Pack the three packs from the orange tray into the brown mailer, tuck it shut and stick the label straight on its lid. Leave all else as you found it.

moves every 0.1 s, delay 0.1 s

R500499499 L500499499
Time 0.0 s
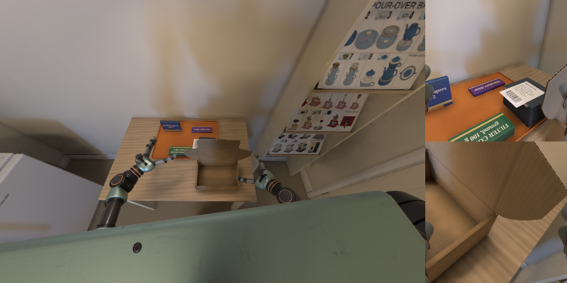C557 R545672315453550573568469566126t500425646i512574647m488574647e590611201 L437657334559507581581503441126t500575645i512426647m488426647e417625214 E493558

E510500
E534500
E560500
E574500
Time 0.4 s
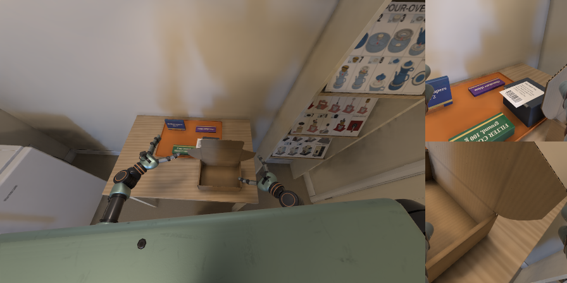C557 R554672309461550578575469558126t500425646i512574647m488574647e586611191 L450657340568507573573503432126t500575645i512426647m488426647e416625223 E499558

E564500
hold
hold
hold
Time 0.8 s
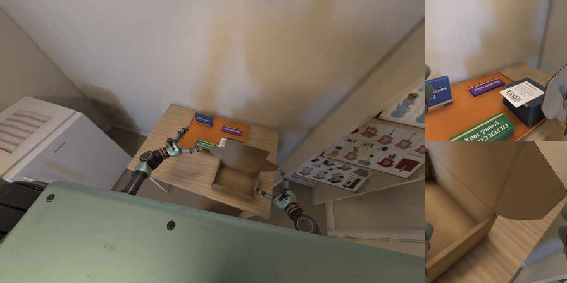C557 R570672296479550584586469540126t500425646i512574647m488574647e576611174 L475657349582507557557503418126t500575645i512426647m488426647e416625241 E512558

hold
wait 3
Lt500501499i500499499m500499499
Lt500508496i500492496m500492496
Lt500517489i500482490m500482490
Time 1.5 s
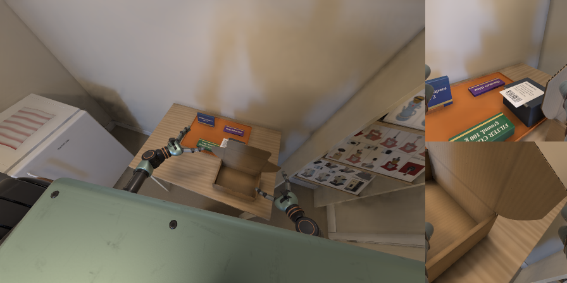C557 R570672295479550584586469540126t500425646i512574647m488574647e576611173 L476657349582507557557503418126t500577644i512424646m488424646e416625242 E512558

Lt500523483i500476485m500476485
Lt500520484i500479486m500479486
Li500487490m500487490
hold
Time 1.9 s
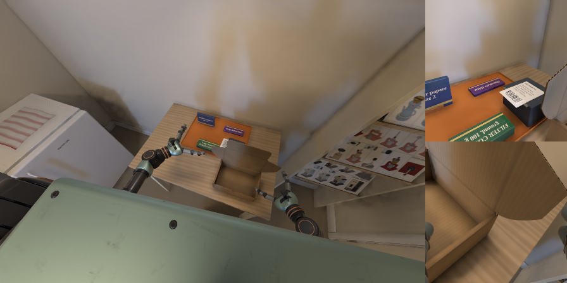C557 R570672295479550584586469540126t500425646i512574647m488574647e576611173 L476657349582507557557503418126t500601627i512400631m488400631e416625242 E512558

hold
hold
R500500498 L494499505497499502500t500492506i500509505m500509505
R500500497 L487499511494497504500t500488510i500513508m500513508
R499500496 L480497517491495506500t500488510i500513509m500513509
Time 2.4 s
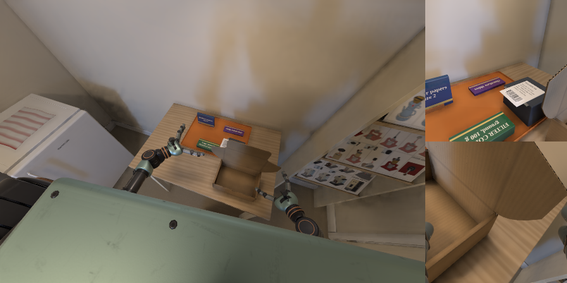C557 R570672295479550584586469540126t500425646i512574647m488574647e576611173 L474657350581510557557501418126t500599629i512403632m488403632e414624243 E512558

R499499495 L473496522488493507500t500498501i500502501m500502501
R499499495 L469494523488491507500t500488507i500511506m500511506
R499500495 L469494522489489506500t500498501i500503502m500503502
R499500494 L468494521490488506500t500488507i500512506m500512506
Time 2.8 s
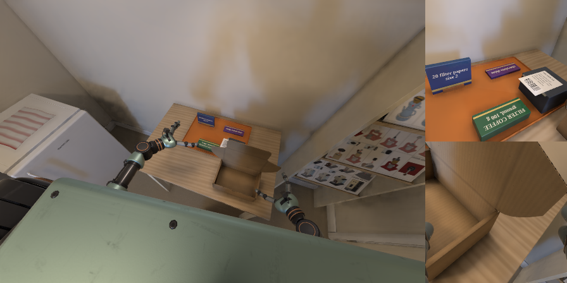C557 R570672293479550584586469540126t500425646i512574647m488574647e576610171 L462656359573528563566494425126t500588637i512414639m488414639e405620247 E512558

R499500492 L467494521491487506500t500502500i500499500m500499500
R499499492 L467494519492487505500t500497502i500504502m500504502
R499499492 L466493518493487504500t500504499i500495498m500495498
R498499491 L465493517493486504500t500502499
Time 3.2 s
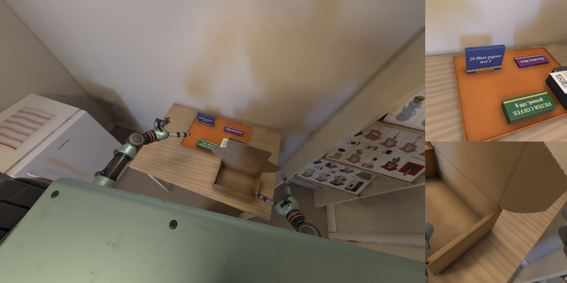C557 R570672290479550584586469540126t500425646i512574647m488574647e576608169 L447654369558542570580491440126t500585639i512418641m488418641e397615252 E512558

R498499490 L465494516493486504500
R498499490 L464493516494485504500
R498499490 L463493515495484504500
R498499491 L462492514495484504500
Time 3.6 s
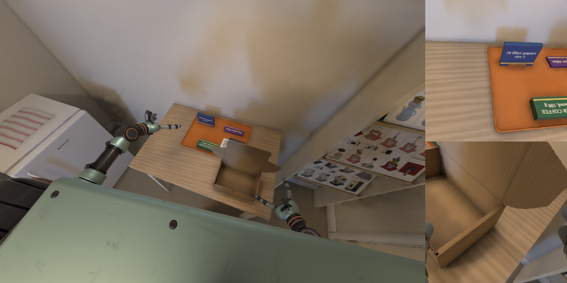C557 R569672286479550584586469540126t500425646i512574647m488574647e576605166 L431652376539552576591491459126t500587638i512414640m488414640e391610255 E512558

R498499491 L461492513495483504500
R498500491 L458491512496480505500
R499500492 L457491510497479505500
R499499493 L454489509499477504500
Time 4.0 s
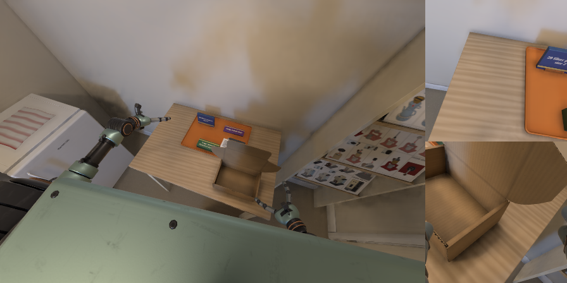C557 R568672282479550584586469540126t500425646i512574647m488574647e576603164 L413649382515559579599495485126t500587638i512414640m488414640e387606258 E512558

R499499494 L453489507500475504500
R499499494 L453488504501474504500
R499499495 L453488502503473504500
R500499496 L453487499504473504500
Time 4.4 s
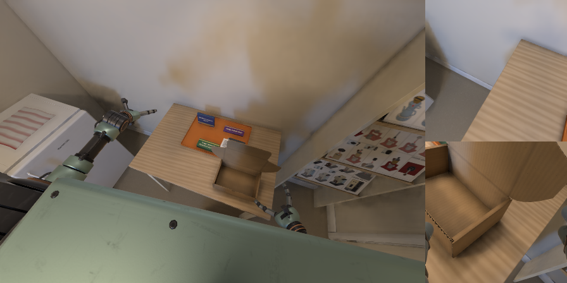C557 R567672280479550584586469540126t500425646i512574647m488574647e576601163 L391644384482559579598501521126t500587638i512414640m488414640e386604261 E512558

R500499496 L455487497506473504500
R500499496 L457487495507474504500
L463489493507477503500
R500500498 L470491493506481503500
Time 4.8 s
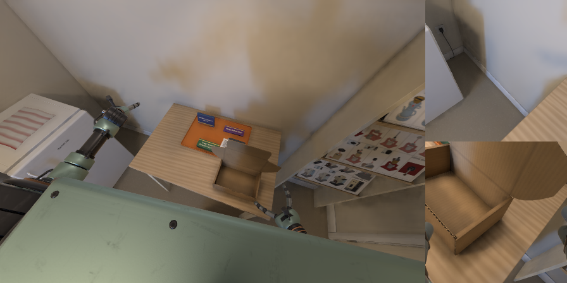C557 R567671279479550584586469540126t500425646i512574647m488574647e576601162 L371638383450550571582502557126t500587638i512414640m488414640e388604264 E512558

R500500498 L479492494505486503500
R500499497 L487494495504491502500
L493496497502495501500
hold
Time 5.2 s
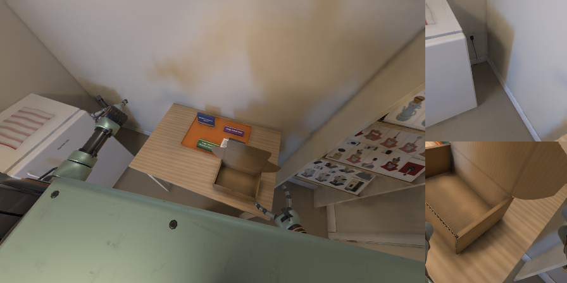C557 R567671278479550584586469540126t500425646i512574647m488574647e576600161 L362636381437544564571500571126t500587638i512414640m488414640e389605265 E512558

R500500499
hold
hold
hold
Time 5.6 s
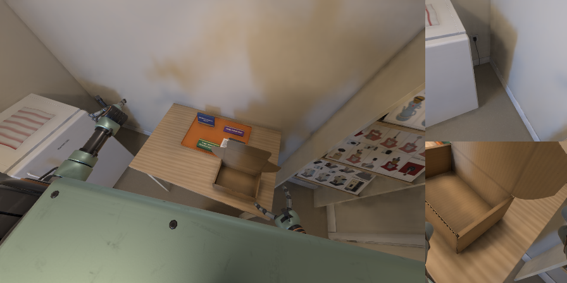C557 R567671278479550584586469540126t500425646i512574647m488574647e576600161 L362635381436544563570500571126t500587638i512414640m488414640e389605265 E512558

hold
R501499499 L501498498
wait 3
B499501498
B496504492
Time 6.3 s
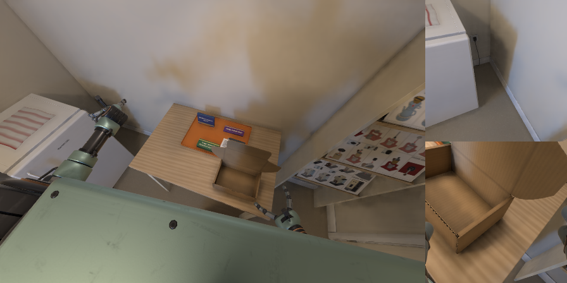C557 R567671278479550584586469540126t500425646i512574647m488574647e576600161 L362635380436544563570500571126t500587638i512414640m488414640e389605265 E512558

B491508483
B486512474
B481516466
B477520458
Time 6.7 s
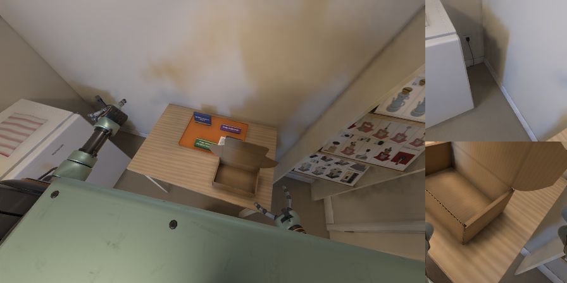C558 R567671277479550584586469540126t500425646i512574647m488574647e576600160 L362635380436544563570500571126t500587638i512414640m488414640e388605264 E512558

B474524450
B471528442
B468530436
R499499499 B465532432
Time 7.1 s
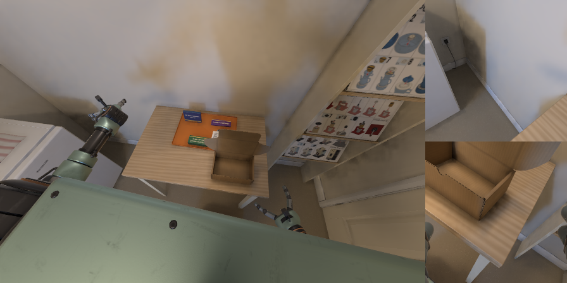C557 R567671278479550584586469540126t500425646i512574647m488574647e576600161 L362635380436544563570500571126t500587638i512414640m488414640e389605265 E512558

B462535426
B461538423
B460539420
B459540418
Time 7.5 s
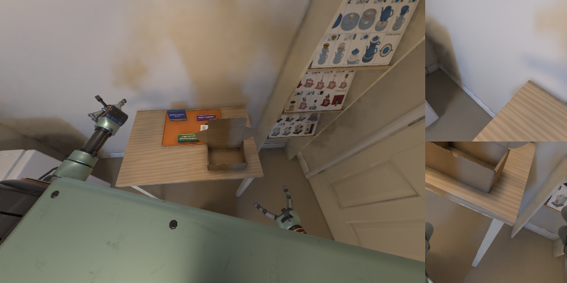C557 R567671278479550584586469540126t500425646i512574647m488574647e576600162 L362635381436544563570500571126t500587638i512414640m488414640e388605266 E512558

B459540417
B459540417
B461538422
B461537423
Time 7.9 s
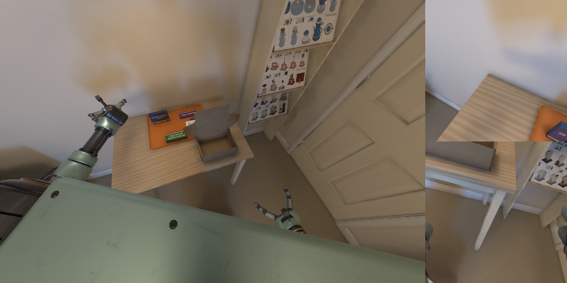C557 R567671278479550584586469540126t500425646i512574647m488574647e576600162 L362635381436544563570500571126t500587638i512414640m488414640e389605266 E512558

B463535427
B464534429
B467531435
B470527442
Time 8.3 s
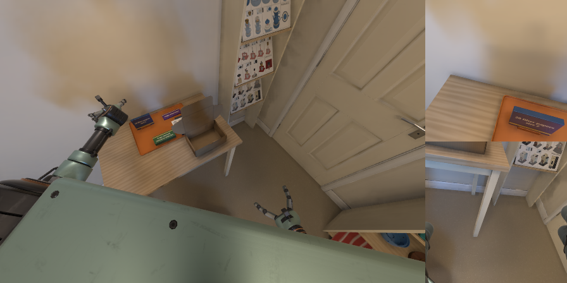C557 R567671278479550584586469540126t500425646i512574647m488574647e577600162 L362635381436544563570500571126t500587638i512414640m488414640e389605266 E512558

B474524450
B477521456
B482516465
B486512473
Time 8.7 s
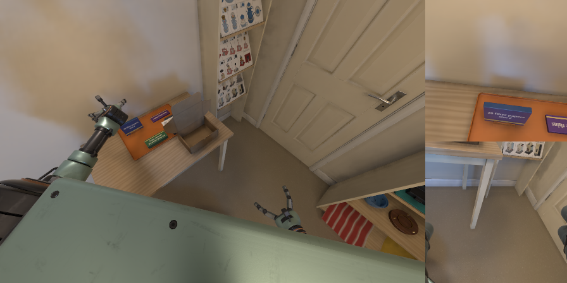C557 R567671278479550584586469540126t500425646i512574647m488574647e577600162 L362635381436544563570500571126t500587638i512414640m488414640e390605266 E512558

B491508482
B496504491
hold
hold
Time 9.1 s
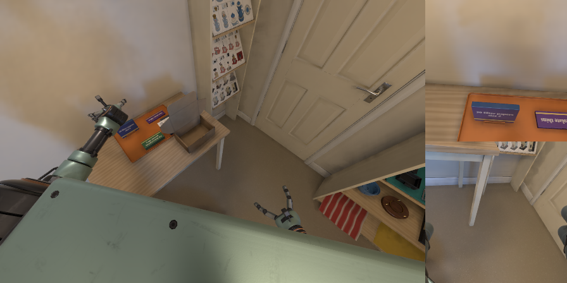C557 R567671278479550584586469540126t500425646i512574647m488574647e577600162 L362635381436544563570500571126t500587638i512414640m488414640e390605265 E512558

hold
hold
hold
hold
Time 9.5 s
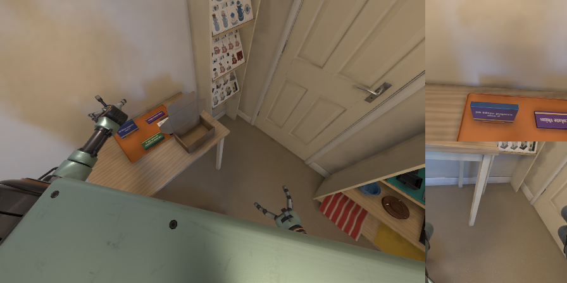C557 R567671278479550584586469540126t500425646i512574647m488574647e576600161 L362635380436544563570500571126t500587638i512414640m488414640e389605265 E512558

hold
hold
hold
R501502499 L501501499
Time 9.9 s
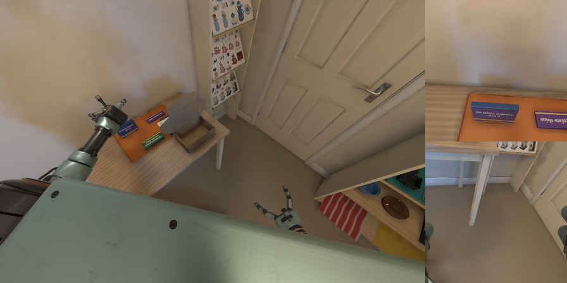C557 R567671278479550584586469540126t500425646i512574647m488574647e576600161 L362635380436544563570500571126t500587638i512414640m488414640e389605265 E512558

R500506499e500507500 L500506499e500507500
R500512499e500514500 L500512499e499514500
R500518499e501519500 L500517499e499519500
R501523499e499522501 L501521499e501522500
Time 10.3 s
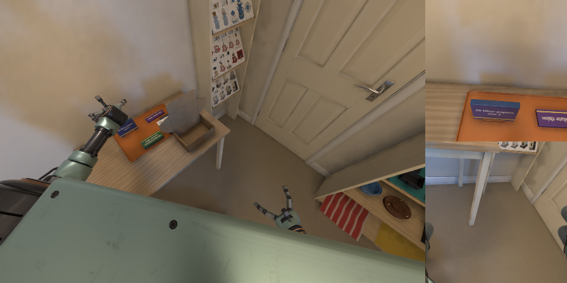C557 R567671278479550584586469540126t500425646i512574647m488574647e576600161 L362635380436544563570500571126t500587638i512414640m488414640e389605265 E512558

R501526500e497524502 L501525499e503524500
R500524500e498523502 L501524499e503523500
R500521499e499521500 L500520500e501521500
R501520499e500520500 L500519499e500520500
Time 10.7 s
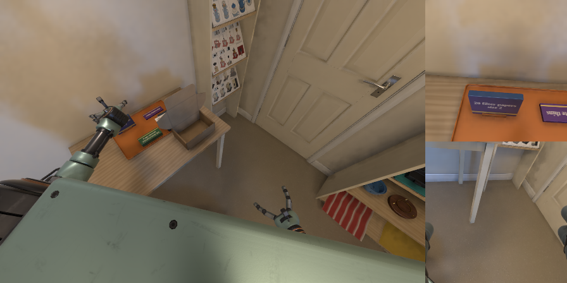C557 R567673278479550584586469540126t500425646i512574647m488574647e575601162 L362637380436544563570500571126t500587638i512414640m488414640e390606265 E512558

R501519499e501519500 L500518499e499519500
R500519499e500520500 L501518499e500520500
R500518499e501519499 L501517499e499520500
R500519499e501520499 L501518499e499520500
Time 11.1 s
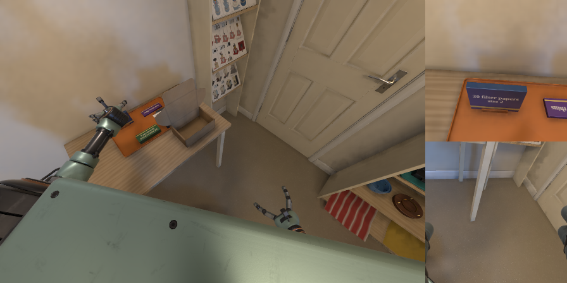C557 R567673278479550584586469540126t500425646i512574647m488574647e575601162 L362637380436544563570500571126t500587638i512414640m488414640e390606265 E512558

R501521499e500521500 L500519499e500520500
R501520499e500520500 L500520499e500520500
R500520499e500521500 L500520499e501521500
R500519499e501520500 L501518500e500520500
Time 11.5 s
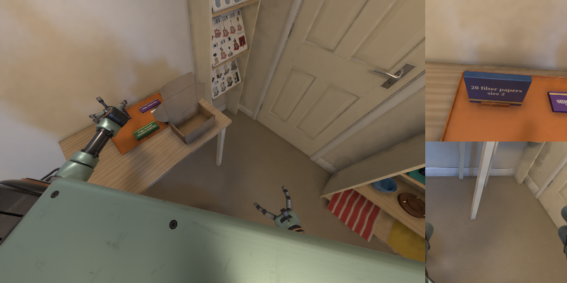C557 R567673278479550584586469540126t500425646i512574647m488574647e575601162 L362637380436544563570500571126t500587638i512414640m488414640e390606265 E512558

R500520499e501521500 L501518500e500521500
R501518500e502520499 L501518499e499520500
R501515500e503518498 L500514499e497518500
R500510499e503512498 L500509499e497512500
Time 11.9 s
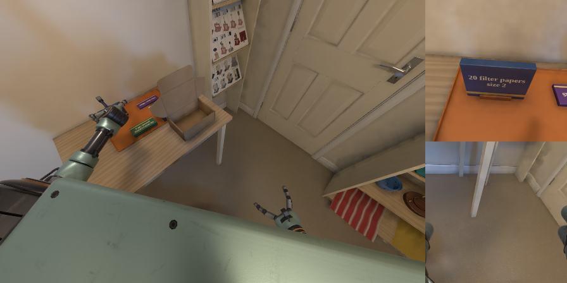C557 R567672278479550584586469540126t500425646i512574647m488574647e576600161 L362636380436544563570500571126t500587638i512414640m488414640e389606265 E512558

R500503499
hold
hold
hold
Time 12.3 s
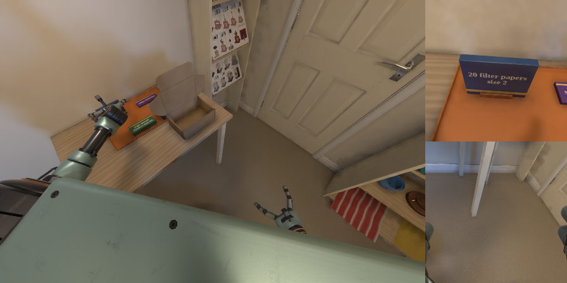C557 R567671278479550584586469540126t500425646i512574647m488574647e577600161 L362635380436544563570500571126t500587638i512414640m488414640e389605265 E512558

L500501500
L496508505500501500500
L490515511
L487521514500502500500
L486524516501503500500
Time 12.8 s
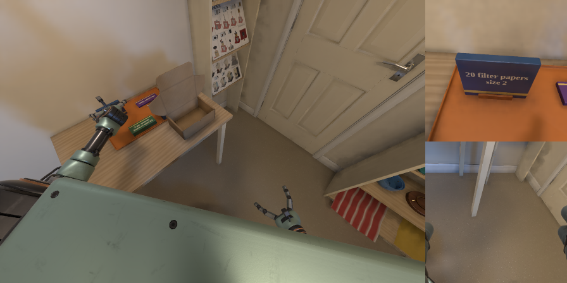C557 R567671278479550584586469540126t500425646i512574647m488574647e576600161 L359640384437544564571500570126t500587638i512414640m488414640e392607268 E512558

L486524516
L486521515
L487519513
L490516510
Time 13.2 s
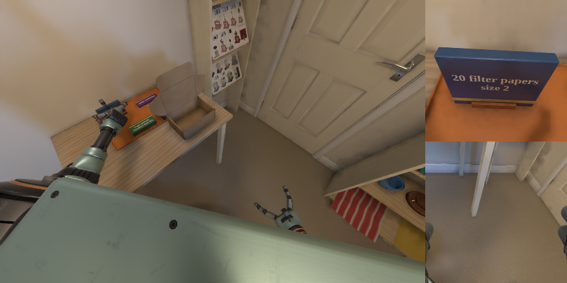C557 R567671278479550584586469540126t500425646i512574647m488574647e577600161 L353650391438544565573500569126t500587638i512414640m488414640e399609277 E512558

L493511507
L496507505
L498502502
hold
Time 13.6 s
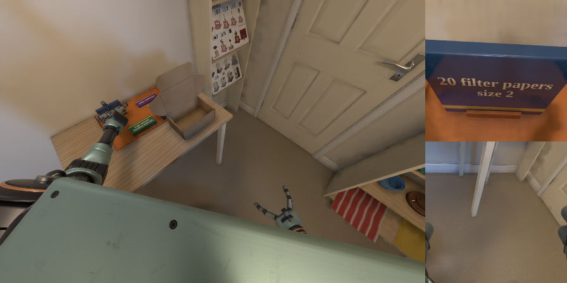C557 R567671278479550584586469540126t500425646i512574647m488574647e576600161 L350655394438544565573500569126t500587638i512414640m488414640e402608281 E512558

hold
Lt500495503i500506503m500506503
Lt500494504i500506504m500506504
hold
Lt500496503i500504503m500504503
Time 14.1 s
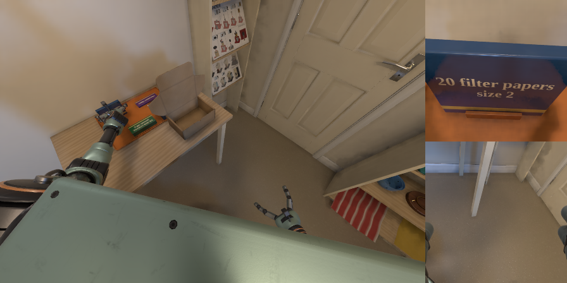C557 R567671278479550584586469540126t500425646i512574647m488574647e576600161 L350655394438544565573500569126t500582641i512419643m488419643e402608281 E512558

Lt500496502i500506503m500506503
Lt500496502i500507503m500507503
Lt500496502i500506502m500506502
Li500504501m500504501
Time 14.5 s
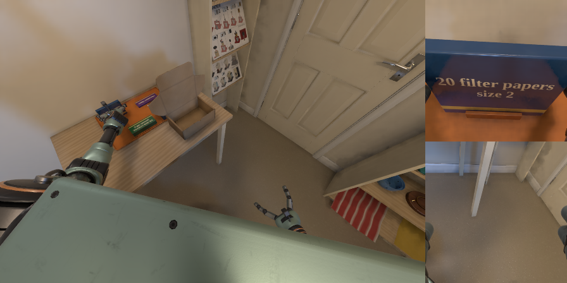C557 R567671278479550584586469540126t500425646i512574647m488574647e576600161 L350655394438544565573500569126t500578644i512425646m488426646e402608281 E512558

Lt500497502i500507501m500507501
Lt500496501
Li500501500m500506500
Lt500497502i500501501m500501501
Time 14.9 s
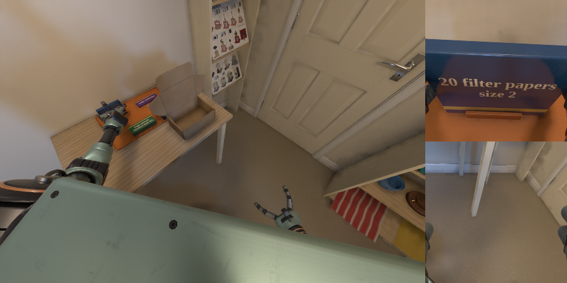C557 R567671278479550584586469540126t500425646i512574647m488574647e576600161 L350655394438544565573500569126t500576645i512430646m488430646e402608281 E512558

Lt500493503i500505502m500504502
Lt500490504i500509503m500507503
L500497499i500508502
L500489499t500490503i500509502m500509502
